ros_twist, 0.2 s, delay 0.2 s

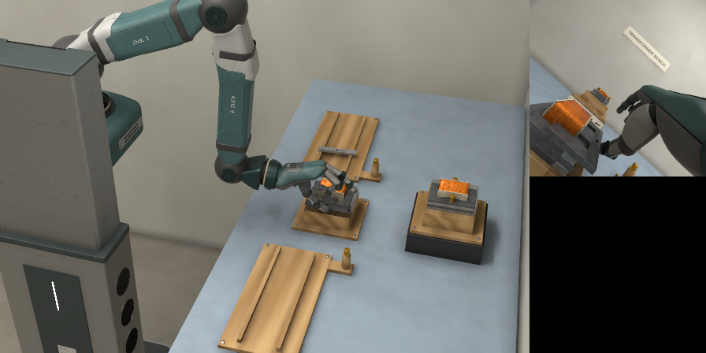R 141 -540 100, 8 -70 -71, 9 -70 70, 43, tips 14 7 125, 15 87 125, 7 43 74. Base. Camera -1178 -791 1082, 78 25 -57, 30 -95 0

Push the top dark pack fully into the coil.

twist: {linear: {x: 0.040, y: 0.000, z: 0.000}, angular: {x: 0.00, y: 0.01, z: 0.05}}
gripper: {position: 0.043}
thumb: {thumb_x: 0.005, thumb_y: -0.003, thumb_z: 0.000}
index: {index_x: 0.000, index_y: 0.000, index_z: 0.000}
middle: {middle_x: 0.000, middle_y: 0.000, middle_z: 0.000}
cmd_vel: {linear: {x: 0.000, y: 0.000}, angular: {z: 0.00}}
